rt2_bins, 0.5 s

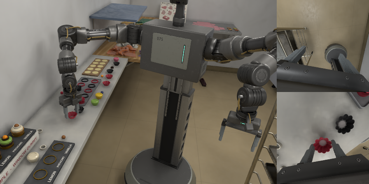R 502 -388 893, 1 0 -100, -97 26 0, 55. L 474 441 1045, 0 0 -100, 0 -100 0, 110. Base. Camera 1325 421 1644, -79 -39 -47, -47 88 6

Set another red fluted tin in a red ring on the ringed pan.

0 52 94 154 128 128 128 146 128 128 128 128 128 128 0 128 128 128
